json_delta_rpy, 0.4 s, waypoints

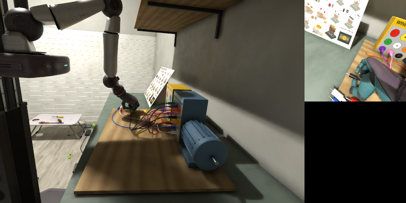R 429 301 833, -6 34 -94, 99 16 -1, 8, tips 17 30 106, 18 64 108, 6 43 74, -10 40 66, -21 39 59. Base. Camera 557 -652 1154, 0 97 -26, 100 1 6

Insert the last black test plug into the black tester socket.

{"arm": {"position": {"x": 0.3, "y": -0.8, "z": -6.3}, "rotation": {"roll": -0.1, "pitch": 0.0, "yaw": -0.2}, "thumb": {"thumb_x": 0.0, "thumb_y": -0.8, "thumb_z": 0.0}, "index": {"index_x": -0.3, "index_y": 0.2, "index_z": -0.1}, "middle": {"middle_x": -0.1, "middle_y": 0.2, "middle_z": -0.6}, "ring": {"ring_x": 0.0, "ring_y": 0.0, "ring_z": 0.2}, "little": {"little_x": 0.2, "little_y": 0.0, "little_z": -0.2}}}
